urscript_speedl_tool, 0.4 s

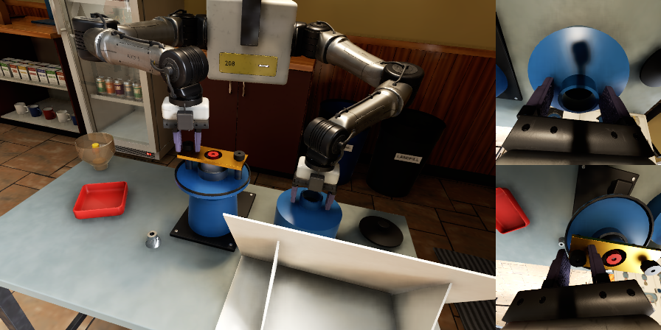R -117 324 582, 0 100 0, 99 0 11, 32. L 190 452 564, 0 100 0, 97 0 -26, 76. Camera 552, 3 54 84, 100 -6 0

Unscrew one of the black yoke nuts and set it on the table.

speedl(in_tool([0.000, 0.000, 0.000, 0.00, -0.01, 2.08]), a=5) # right
rq_move(168) # right
speedl(in_tool([0.000, 0.000, 0.000, 0.00, 0.00, 0.00]), a=5) # left
rq_move(50) # left
